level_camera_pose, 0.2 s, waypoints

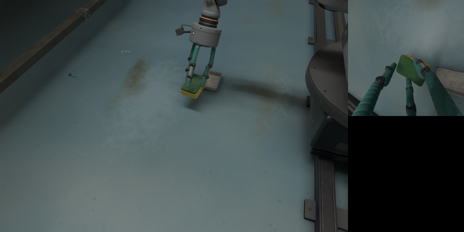R 59 646 789, -23 90 -36, -51 20 84, 58. Camera 756, -1 72 69, 100 2 0
R515661447477590464449520584058

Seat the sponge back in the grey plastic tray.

R523662459482591462440521577058
